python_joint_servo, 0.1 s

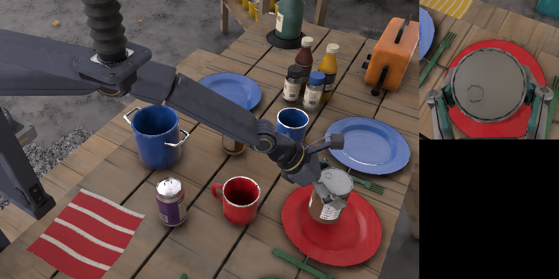R joints 64 79 2 43 -5 8 3, 453 -678 876, 35 -68 -65, -89 -46 0, 72. Camera -117 -723 1531, 60 39 -70, 53 -85 -2
arm.servo_j([1.113, 1.385, 0.027, 0.759, -0.083, 0.134, 0.054])
arm.gripper.move(0.072)

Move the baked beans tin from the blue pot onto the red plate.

arm.servo_j([1.126, 1.467, 0.040, 0.619, -0.084, 0.183, 0.047])
arm.gripper.move(0.062)
